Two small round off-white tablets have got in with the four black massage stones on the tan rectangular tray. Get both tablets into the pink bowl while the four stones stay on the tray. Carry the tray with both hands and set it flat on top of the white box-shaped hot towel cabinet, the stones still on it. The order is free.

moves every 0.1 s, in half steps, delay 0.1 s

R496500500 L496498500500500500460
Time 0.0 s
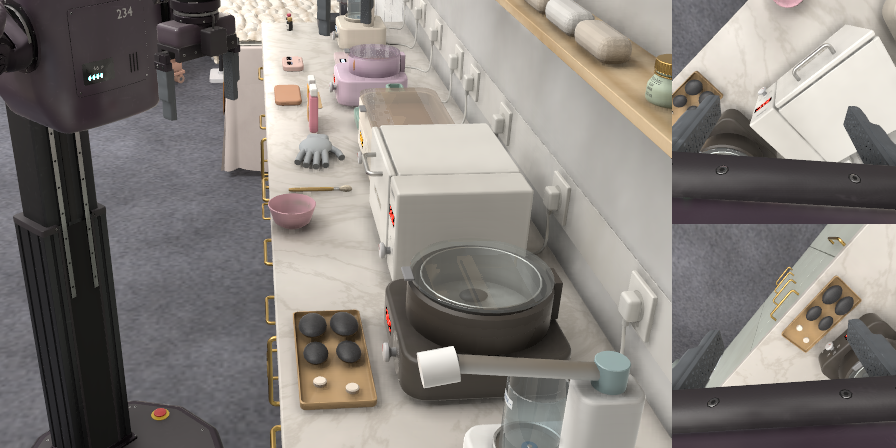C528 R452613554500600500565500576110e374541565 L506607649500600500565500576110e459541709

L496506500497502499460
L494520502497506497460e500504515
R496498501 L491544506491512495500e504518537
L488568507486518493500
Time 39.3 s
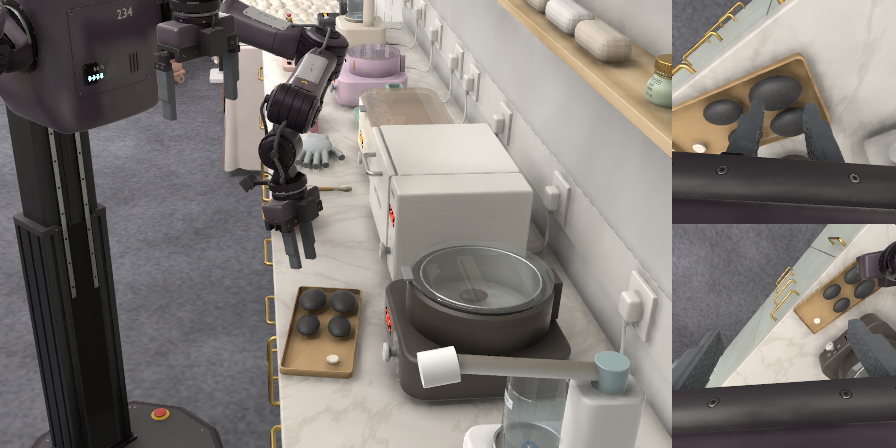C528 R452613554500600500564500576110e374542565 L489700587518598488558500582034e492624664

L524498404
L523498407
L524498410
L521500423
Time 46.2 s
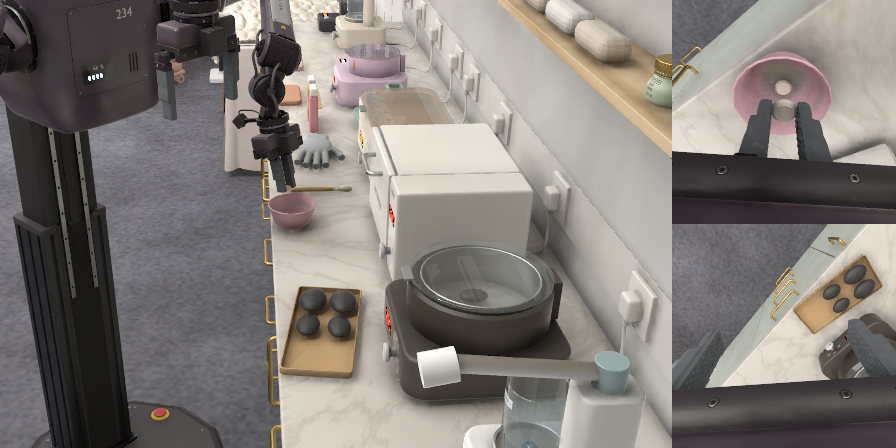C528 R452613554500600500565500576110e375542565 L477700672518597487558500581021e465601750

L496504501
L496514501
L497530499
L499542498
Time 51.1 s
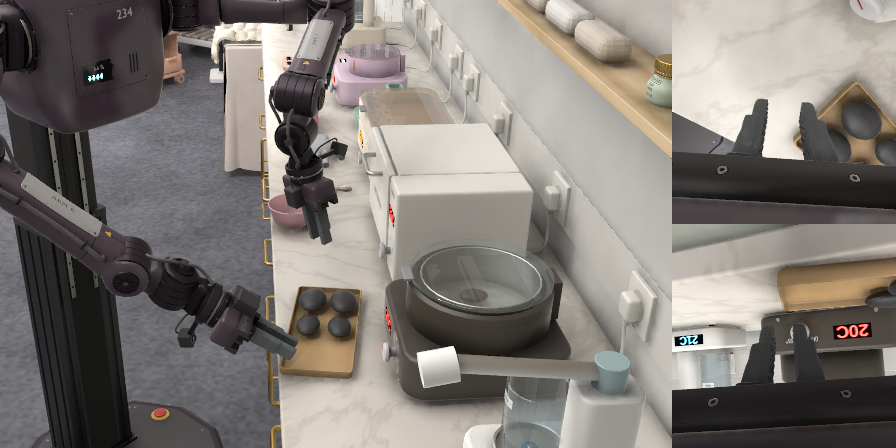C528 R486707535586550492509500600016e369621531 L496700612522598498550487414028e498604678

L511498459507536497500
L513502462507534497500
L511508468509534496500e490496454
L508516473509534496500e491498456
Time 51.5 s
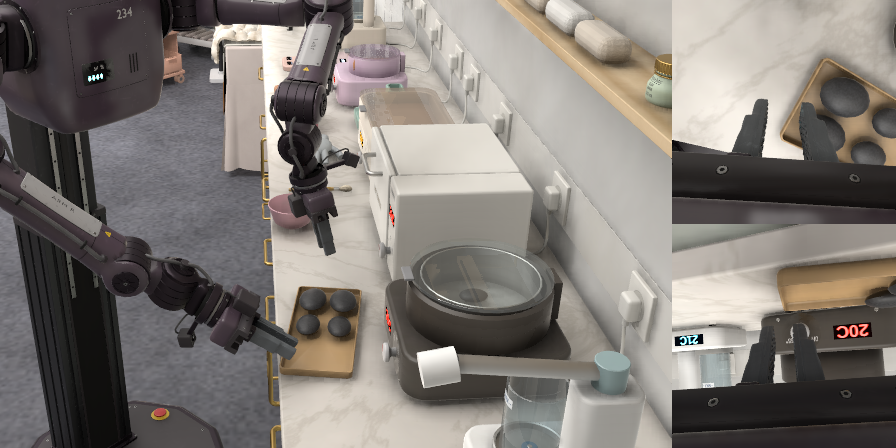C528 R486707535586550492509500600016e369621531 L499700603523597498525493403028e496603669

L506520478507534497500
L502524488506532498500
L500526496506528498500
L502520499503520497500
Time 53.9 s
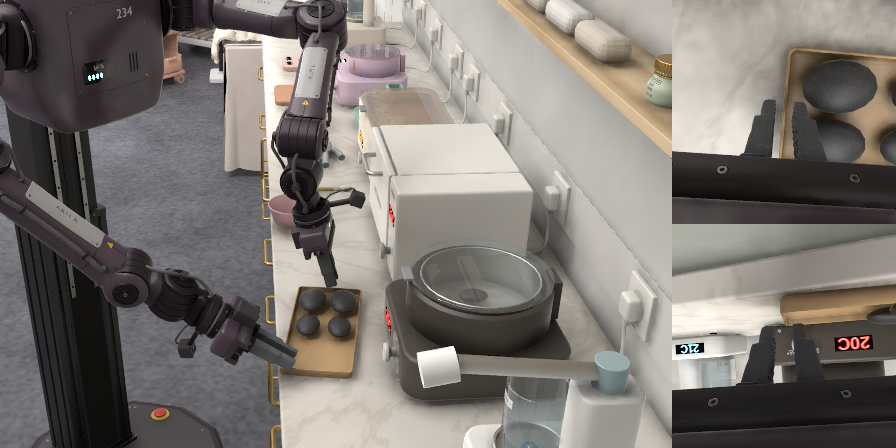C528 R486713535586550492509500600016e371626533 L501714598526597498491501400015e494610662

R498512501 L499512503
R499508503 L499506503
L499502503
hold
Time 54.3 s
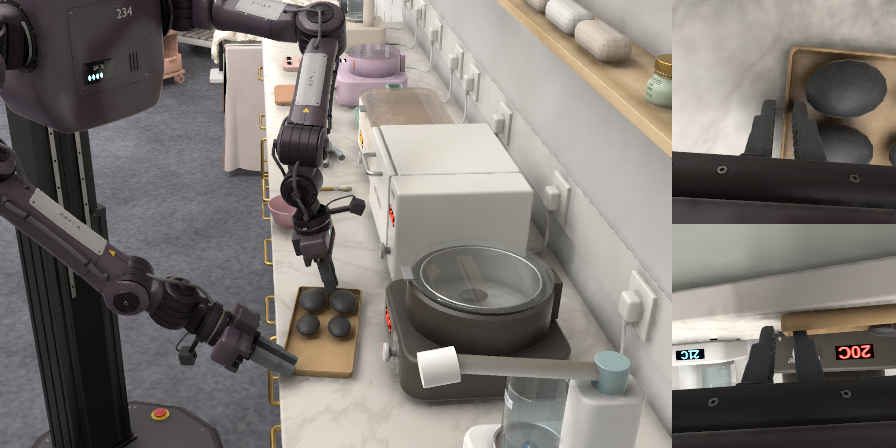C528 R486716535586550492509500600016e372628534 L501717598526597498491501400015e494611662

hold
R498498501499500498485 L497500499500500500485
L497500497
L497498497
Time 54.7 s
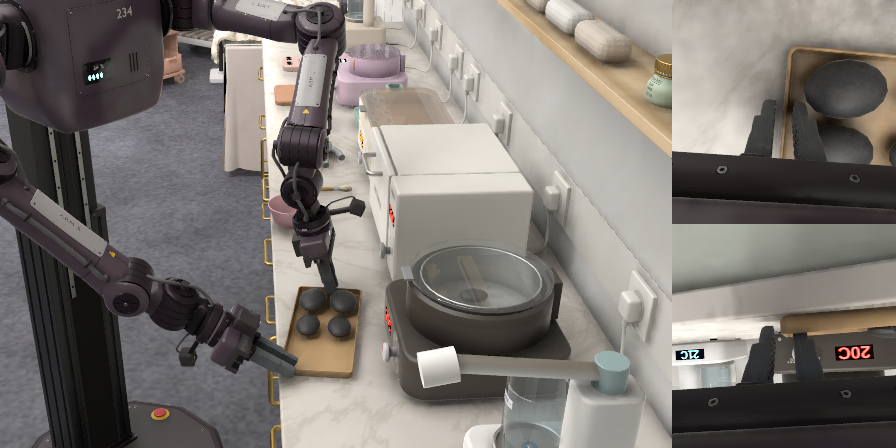C528 R486716535586550492509500600016e372628534 L501717598526597498491501400015e493611662

hold
hold
hold
hold
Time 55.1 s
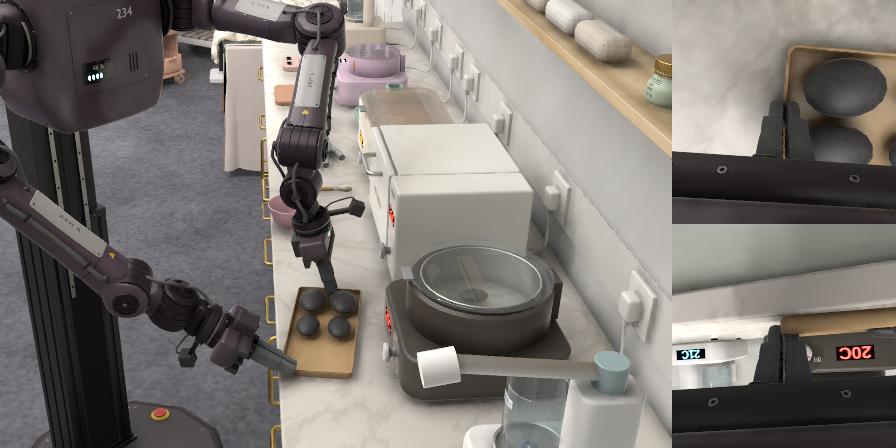C528 R486716534586550492509500600002e372628534 L501717597526597498491501400002e493611661

hold
R500490504 L499490503
R500480504 L499480503
R500462504 L499464503
R499450507500498500500e493470488 L498450505
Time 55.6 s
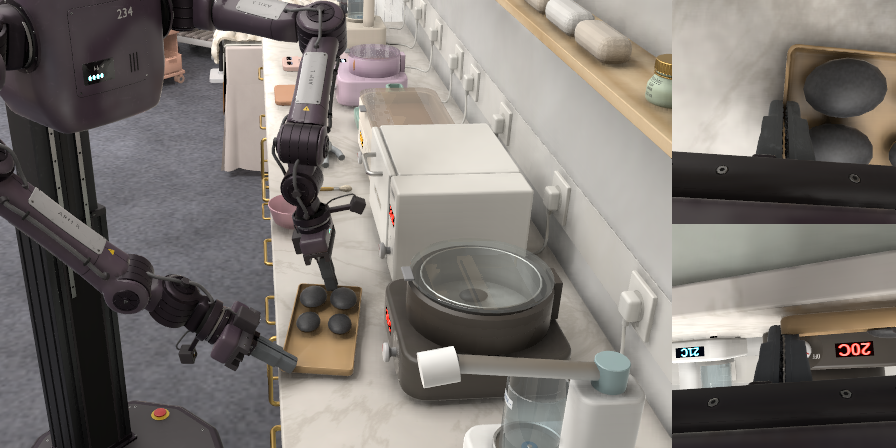C528 R486712535586550492509500600002e370625532 L501714598525597498491501400002e494609663

R500438517e495464487 L497438514e507466517
R500434528e491464489 L498432527499498498500e509460527
R505428543502496499500e494466491 L500426543
R506426558e500468494 L499422556500496500500
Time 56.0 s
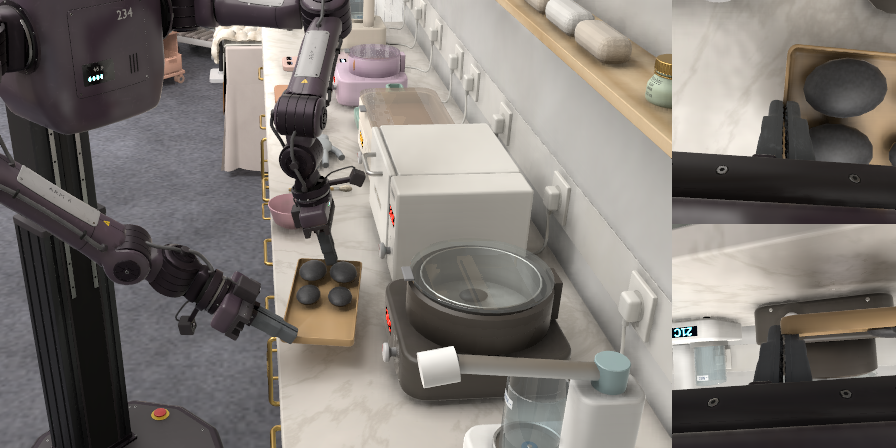C528 R486698540586550493508500600002e367617529 L501700603526597498492500400002e497601670

R509422565500496500500 L500422565500496500500e507444560
R508422568499494498500 L499422567500496500500e501438562
R508424568 L498420565500496500500e495436562
R510426567502494499500 L498422565500496500500e489436563
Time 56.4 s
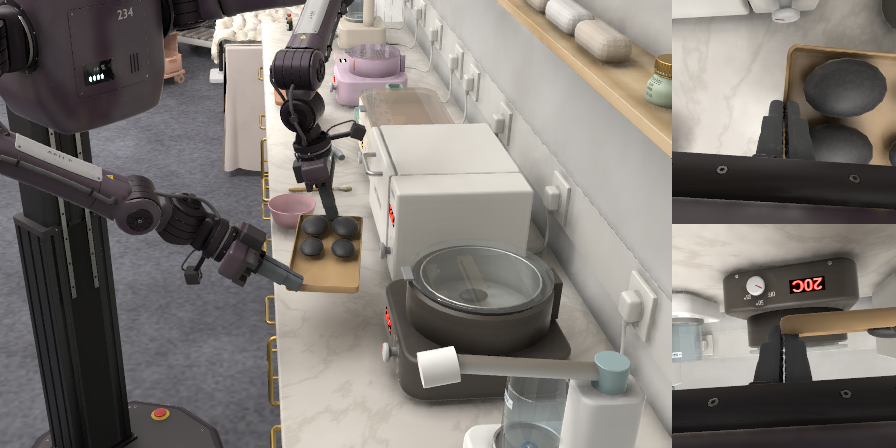C528 R488682554586550495506500600002e367609528 L501683618526597499495500400002e497588685

R514426568502494499500 L503424568500496500500e485444569
R520430572501494497500 L511430569500496500500e483462576
R530436574499494498500 L521436573500494500500e478468580
R541444576500494500500 L530442574500494500500e475480583
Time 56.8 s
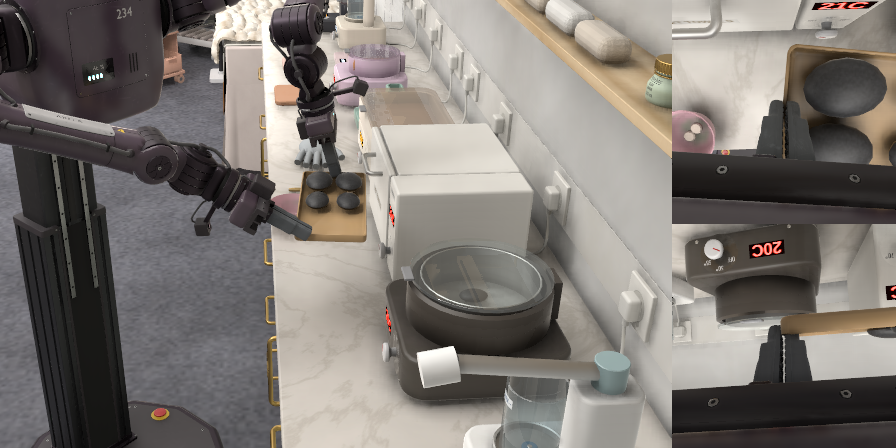C528 R494665571586551498502501600002e373603530 L505667635526597500499500400002e493578703

R552454576502494499500 L541452574500494500500e477502578
R558462574501494497500 L549460573500494500500e479518575
R567470570501494497500 L556470570e479524567
R573480568 L561480566500496500500e480520553
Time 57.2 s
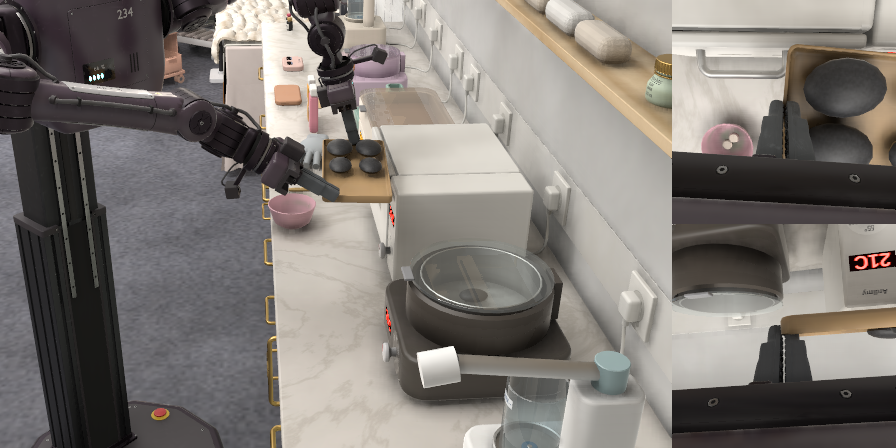C528 R507659585586551501498500600002e389601537 L515660650526597501501500400002e487582720

R576490564501496497500 L566488562500494500500e484518541
R578496561501494497500 L568494561e487518531
R578498561 L569496559500496500500e490516523
R578498559501496497500 L571496558500496500500
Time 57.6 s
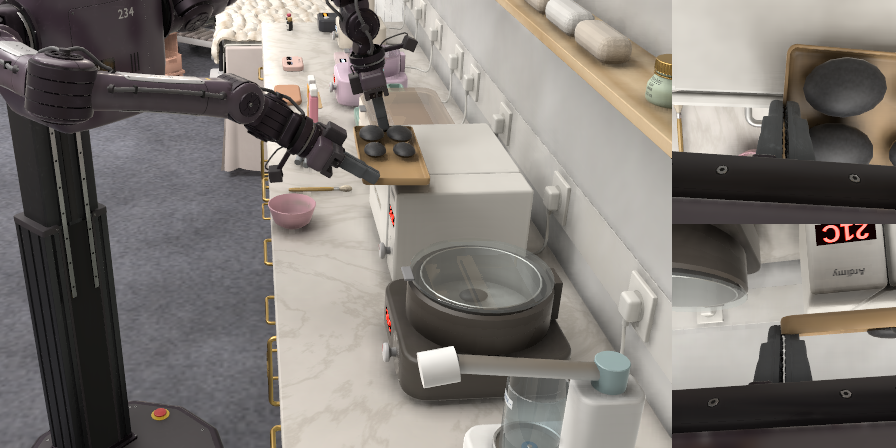C528 R525658599586551504495500600002e406603550 L531660663526597502505500400002e484586729

R577498557501496497500 L567496555499496498500
R571500553501496497500e555516579 L562498553499496498500
R557500546e546512576 L552498544499496498500
R543502537501498497500 L539500534
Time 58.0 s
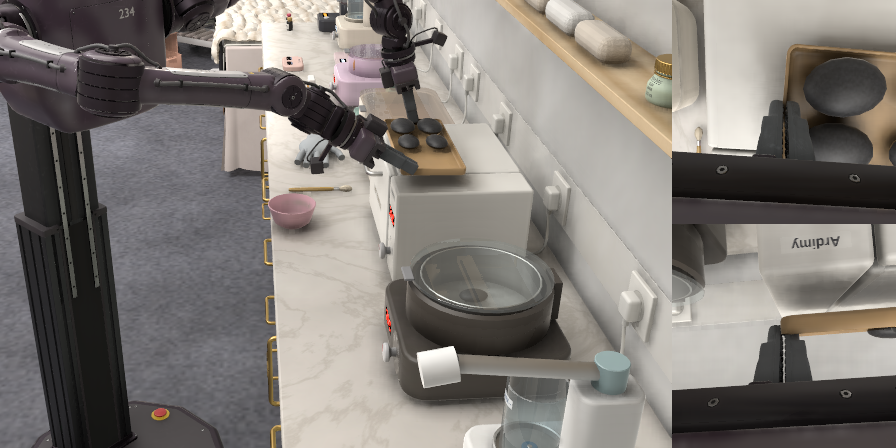C528 R541659610586551506493500600002e417606566 L546661675526597502507500400002e483590732

R526512522 L523508521
R513518512 L512516508
R502518506 L503516501
R496514501 L497512499500500500500
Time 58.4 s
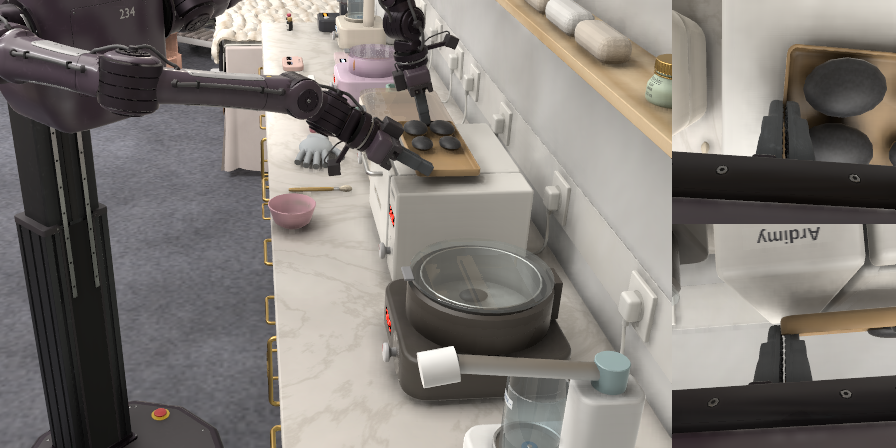C528 R546663614586551507492500600002e420609572 L550665678526597502508500400002e483591732

R496508501
hold
hold
hold
L495496498
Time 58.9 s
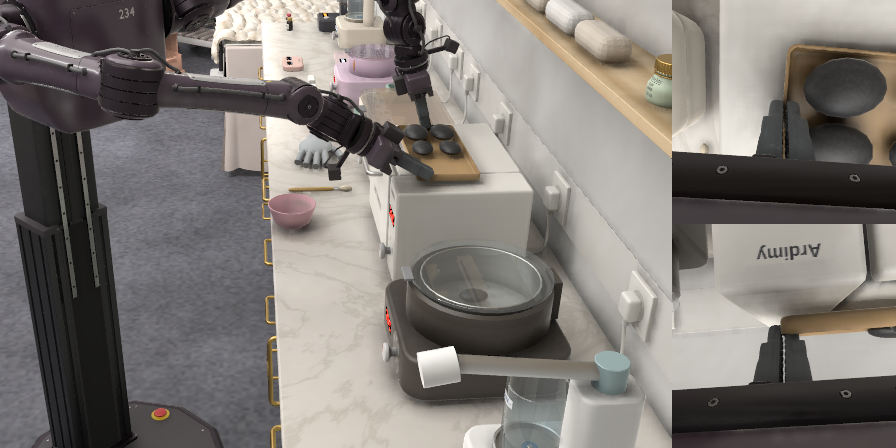C528 R546664614586551507492500600002e420610573 L550666678526597503508500400002e483591731

R496502500 L495500498
R496506500 L495502498
R496508500 L495504498e506506493
R496508500 L495504498e508512493
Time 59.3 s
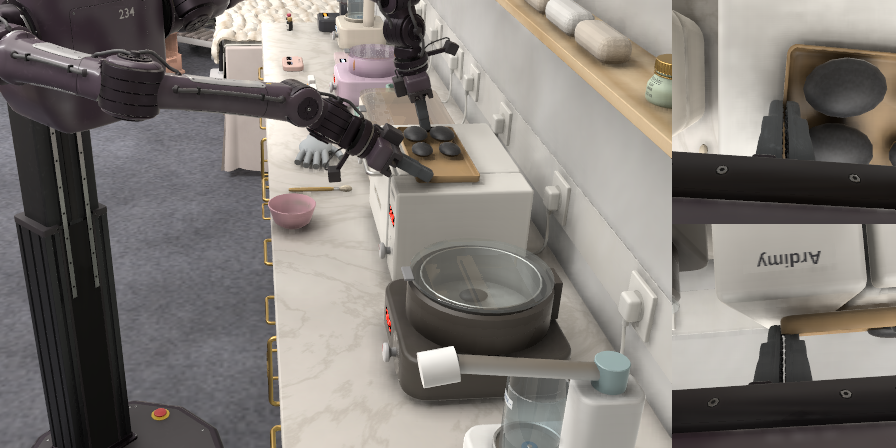C528 R546666614586551507492500600002e420611573 L550667678526597503508500400002e483592731

R496508501 L496506500
R496510501 L496508500
R496498500 L496498500500500500500
hold
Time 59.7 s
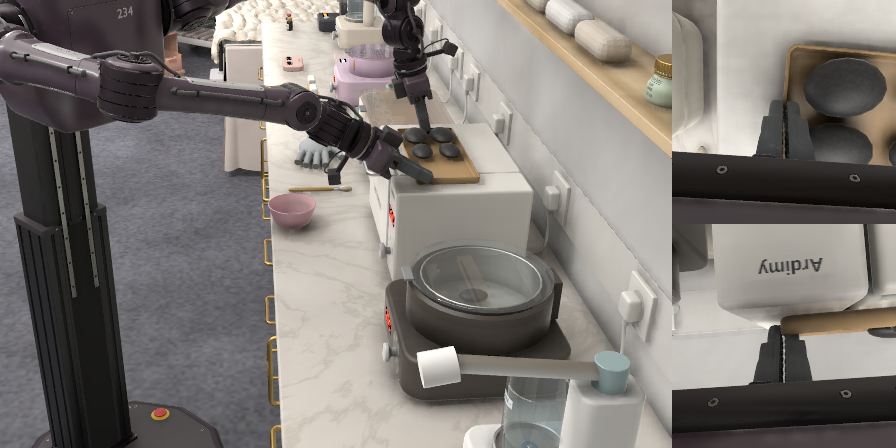C528 R546666614586550507492500600002e420612573 L550667678527596502508500400002e483593732

L497498499
hold
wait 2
R496498501500500500528 L496498500501500502511
hold
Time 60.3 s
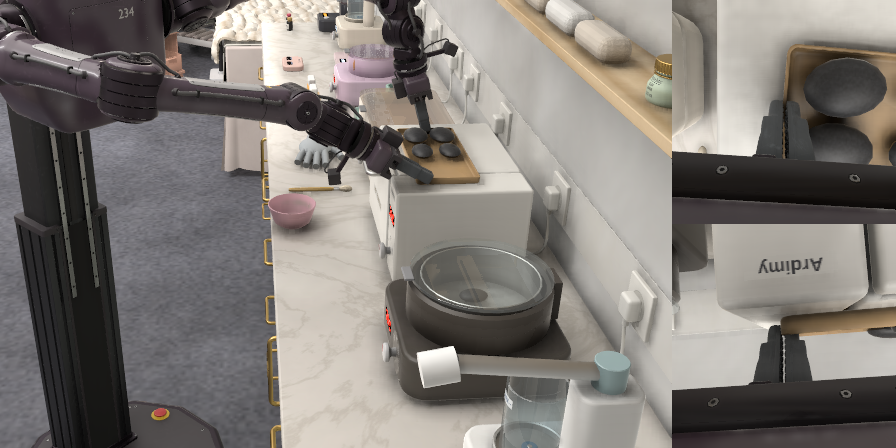C528 R546666614586550507492500600002e420612573 L550667678527596503508501400002e484593732

hold
L496498500498500501500
R495498498
hold
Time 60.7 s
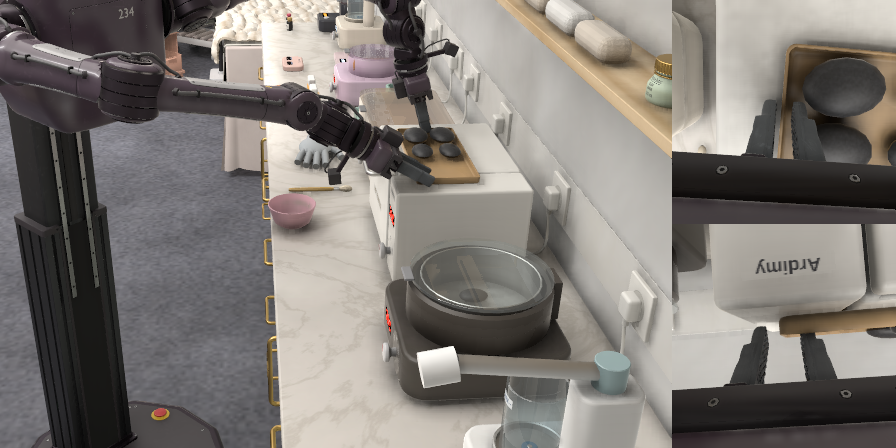C528 R546666614586550507492500600030e420612573 L550667678526597502508500400013e483593732

R495496498 L496494500
R492486497 L493486499
R488476498 L493476499
R480462497 L489462500
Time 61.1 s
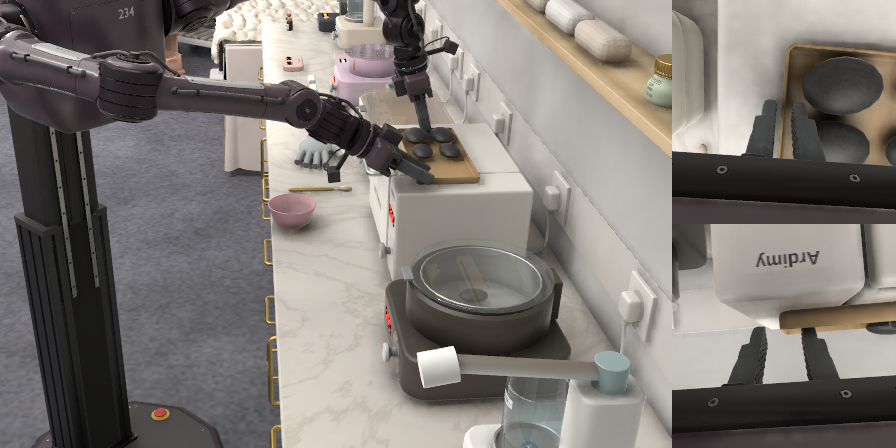C528 R545664614586550507492500600030e420610572 L550665678526597502508500400013e483593732

R469456497 L483452500e499478496
R447460496 L481462501e494470500
R426472493 L481478501e497476497
R414476489e463480441 L486490502
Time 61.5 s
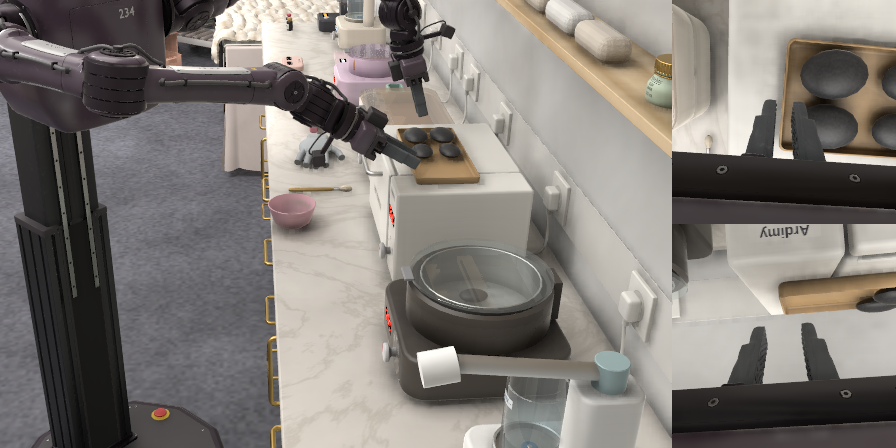C528 R534656613586550507492500600030e414606561 L547658678526597502508500400013e482589733

R410478491e461480445
R418482494e464486454
R431486495
R451490496
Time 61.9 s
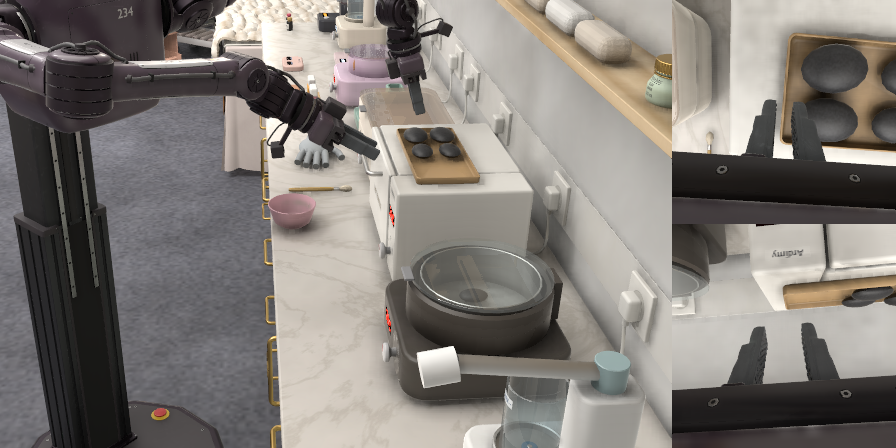C528 R517652611586550507492500600030e405602550 L546657678526597502508500400013e481589733

R471494499
R487496499
R494498500
hold
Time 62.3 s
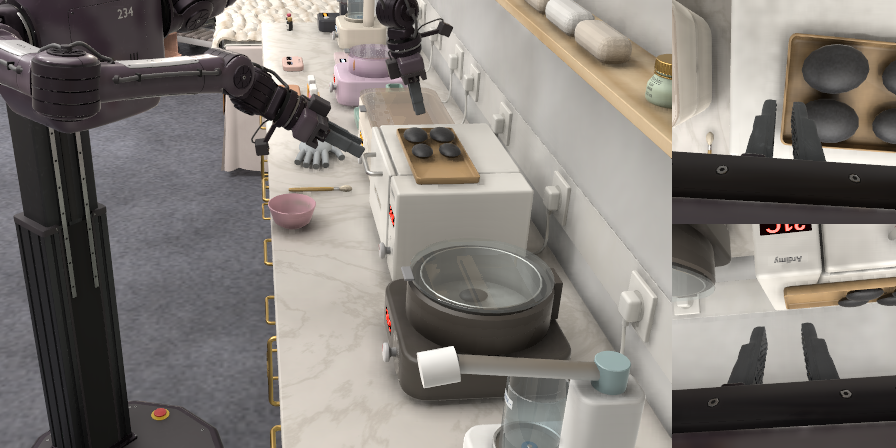C528 R513651611586550507492500600030e403602548 L546657678526597502508500400013e481589733

L496498500
hold
hold
R495500498 L493498499
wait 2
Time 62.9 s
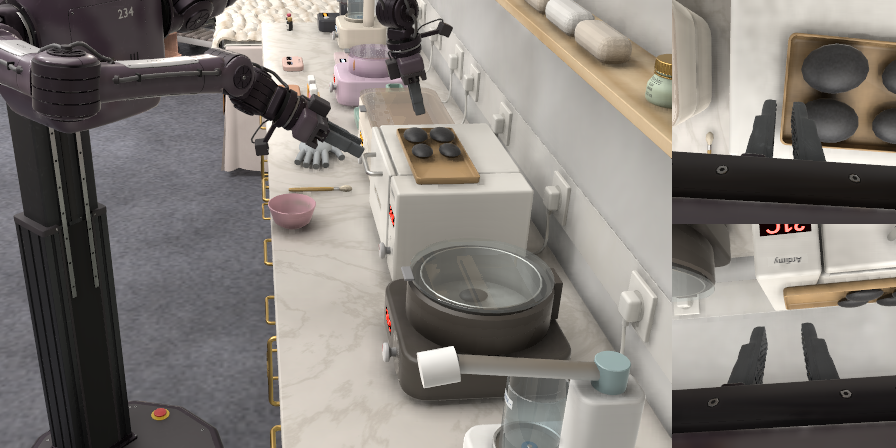C528 R513651611586550507492500600030e403602548 L546657678526597502508500400013e481589733

L496496500
hold
hold
hold
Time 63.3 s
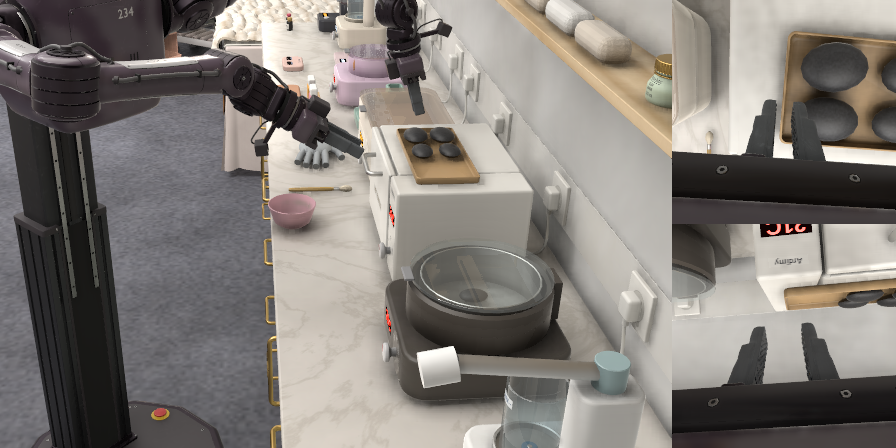C528 R513651611586550507492500600030e403602548 L546657678526597502508500400013e481589733

hold
hold
hold
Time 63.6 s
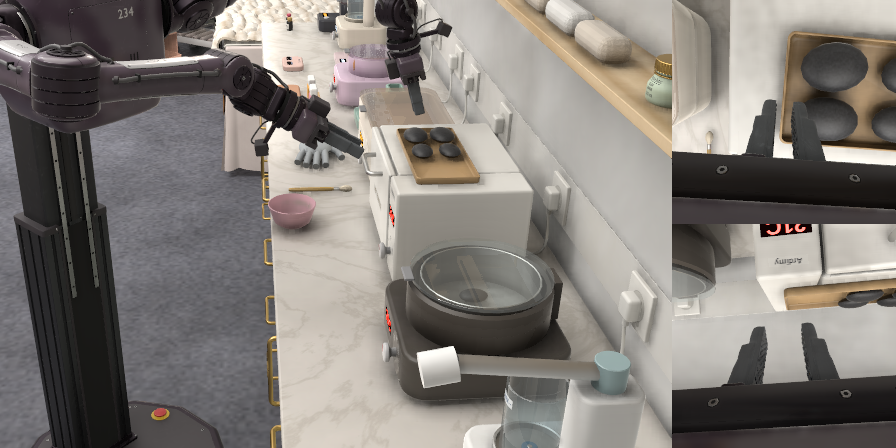C528 R513651611586550507492500600030e403602548 L546657678526597502508500400013e481589733

hold
R496498500
done
